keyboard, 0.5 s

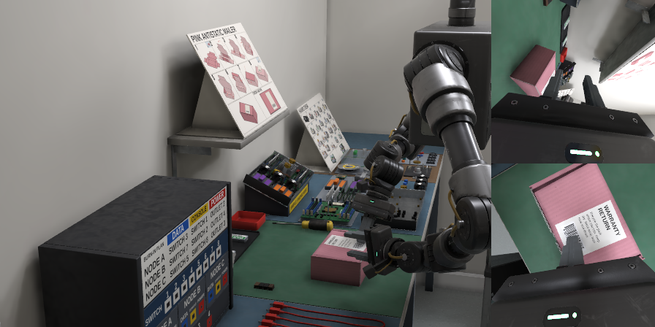R 317 731 1832, -38 84 -38, -80 -9 60, 0. L 255 659 1618, -60 16 78, -17 -98 7, 40. Base. Camera 814, 0 27 96, 100 1 0

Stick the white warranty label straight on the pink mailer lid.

R> a3 r37 w38 z27
